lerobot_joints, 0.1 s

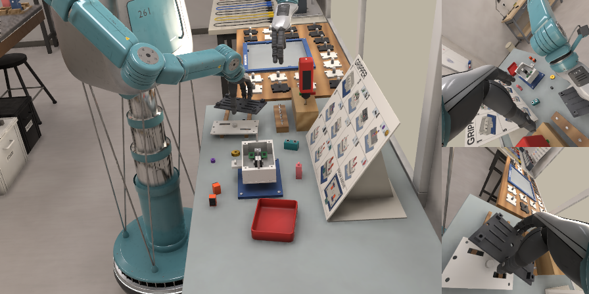R joints 54 4 -90 80 69 -47 -27, 318 129 888, -1 0 -100, -14 99 0, 84, tips 15 -4 124, 24 95 126, 6 94 125. L joints 78 50 -82 103 93 -53 -23, 462 146 1077, 0 0 -100, -34 94 -1, 96, tips 15 12 123, 21 -106 124, 4 -106 125. Torso joints 435. Base. Camera 1156 -1082 1599, -53 68 -51, 82 57 -9
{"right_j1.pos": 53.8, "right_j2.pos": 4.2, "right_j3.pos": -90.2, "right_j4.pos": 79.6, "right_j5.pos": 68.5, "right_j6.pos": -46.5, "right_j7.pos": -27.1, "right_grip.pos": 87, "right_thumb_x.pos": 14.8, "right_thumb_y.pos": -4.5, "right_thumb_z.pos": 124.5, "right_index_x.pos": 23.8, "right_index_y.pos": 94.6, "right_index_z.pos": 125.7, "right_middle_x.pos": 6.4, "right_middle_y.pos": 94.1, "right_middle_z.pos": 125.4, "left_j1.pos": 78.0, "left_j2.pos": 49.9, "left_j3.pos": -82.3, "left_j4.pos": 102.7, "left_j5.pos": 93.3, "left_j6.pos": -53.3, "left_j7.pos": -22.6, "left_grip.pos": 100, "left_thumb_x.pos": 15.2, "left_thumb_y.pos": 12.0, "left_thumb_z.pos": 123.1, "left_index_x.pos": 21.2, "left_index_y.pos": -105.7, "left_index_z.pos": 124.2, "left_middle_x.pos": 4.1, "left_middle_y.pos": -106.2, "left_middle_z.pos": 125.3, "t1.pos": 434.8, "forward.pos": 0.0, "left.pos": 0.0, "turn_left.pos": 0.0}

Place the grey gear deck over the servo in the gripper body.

{"right_j1.pos": 54.5, "right_j2.pos": 10.7, "right_j3.pos": -87.7, "right_j4.pos": 85.4, "right_j5.pos": 63.6, "right_j6.pos": -46.6, "right_j7.pos": -17.4, "right_grip.pos": 72, "right_thumb_x.pos": 14.3, "right_thumb_y.pos": 6.1, "right_thumb_z.pos": 125.8, "right_index_x.pos": 23.6, "right_index_y.pos": 90.6, "right_index_z.pos": 126.7, "right_middle_x.pos": 6.3, "right_middle_y.pos": 86.9, "right_middle_z.pos": 125.2, "left_j1.pos": 78.0, "left_j2.pos": 49.9, "left_j3.pos": -82.3, "left_j4.pos": 102.7, "left_j5.pos": 93.3, "left_j6.pos": -53.4, "left_j7.pos": -22.5, "left_grip.pos": 100, "left_thumb_x.pos": 15.2, "left_thumb_y.pos": 12.0, "left_thumb_z.pos": 123.1, "left_index_x.pos": 21.2, "left_index_y.pos": -105.7, "left_index_z.pos": 124.2, "left_middle_x.pos": 4.1, "left_middle_y.pos": -106.2, "left_middle_z.pos": 125.3, "t1.pos": 434.9, "forward.pos": -0.1, "left.pos": 0.0, "turn_left.pos": 0.0}
